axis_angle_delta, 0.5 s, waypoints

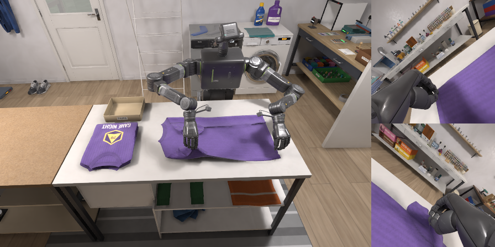R 661 -220 105, 12 1 -99, 99 6 12, 0, tips 16 44 121, 20 59 125, 4 56 124, -12 54 121, -27 56 109. L 640 235 45, 25 0 -97, -97 0 -25, 0, tips 14 -43 123, 21 -53 125, 4 -51 125, -13 -51 122, -28 -53 109. Base. Camera 1432 -255 925, -76 -1 -65, 2 100 -3

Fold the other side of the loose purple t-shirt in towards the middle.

right position: 0.0 0.0 0.0; thumb: 0.1 0.8 -0.3; index: 0.0 -0.8 -0.3; middle: 0.0 -0.2 -0.1; ring: 0.0 0.1 0.0; little: 0.0 0.1 0.0
left position: 0.0 0.0 0.0; thumb: 0.1 -0.3 -0.1; index: 0.0 0.2 -0.1; middle: 0.0 0.0 0.0; ring: 0.0 0.0 0.0; little: 0.0 0.0 0.0
